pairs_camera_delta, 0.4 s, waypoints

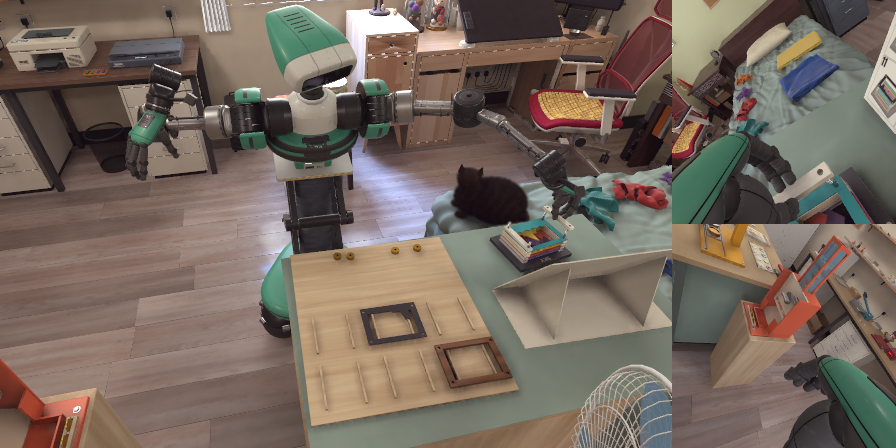R -471 -158 1113, 0 75 66, -50 57 -65, 96, tips 15 -12 123, 21 106 124, 4 106 125, -13 107 122, -28 104 102. L 669 -26 1252, 1 75 66, -94 24 -26, 12, tips 14 -34 124, 23 -61 125, 6 -60 125, -10 -43 56, -22 -42 51. Base. Camera 925, 0 -75 -66

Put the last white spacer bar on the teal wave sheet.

R: position x=+0 y=+0 z=+0 rotation rx=+0.0 ry=-0.4 rz=-0.2 thumb thumb_x=+0 thumb_y=+0 thumb_z=+0 middle middle_x=+0 middle_y=+0 middle_z=+0 | L: position x=-1 y=+4 z=+3 rotation rx=+0.0 ry=+0.5 rz=+0.0 grip=-12 thumb thumb_x=+1 thumb_y=-10 thumb_z=-3 index index_x=+0 index_y=+3 index_z=-1 middle middle_x=+0 middle_y=+5 middle_z=-1 ring ring_x=+0 ring_y=+1 ring_z=+0 little little_x=+1 little_y=+1 little_z=+0
